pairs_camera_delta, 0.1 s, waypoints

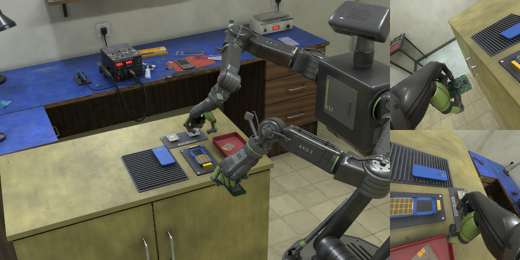R 24 16 1759, 7 92 40, -97 -2 23, 24, tips 16 19 107, 16 74 108, 6 44 74, -10 40 66, -22 39 59. L 102 159 1466, -4 75 66, 93 -22 30, 24, tips 17 -20 107, 17 -73 108, 6 -45 64, -10 -42 57, -22 -41 52. Base. Camera 918, -5 -87 -49

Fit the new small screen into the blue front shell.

R: position x=-86 y=-7 z=+31 rotation rx=-5.8 ry=-18.3 rz=-8.8 grip=+1 thumb thumb_x=+0 thumb_y=+0 thumb_z=+0 index index_x=+0 index_y=+0 index_z=+0 middle middle_x=+0 middle_y=+0 middle_z=+0 ring ring_x=+0 ring_y=+0 ring_z=+1 little little_x=+1 little_y=+0 little_z=+1 | L: position x=+0 y=+0 z=+0 rotation rx=+0.0 ry=+0.1 rz=-0.2 grip=-15 thumb thumb_x=+0 thumb_y=-5 thumb_z=-2 index index_x=+0 index_y=+5 index_z=-1 middle middle_x=+0 middle_y=+0 middle_z=+0 ring ring_x=+0 ring_y=+0 ring_z=+0 little little_x=+0 little_y=+0 little_z=+0 | base forward=+0 left=+0 turn_left=+0.0
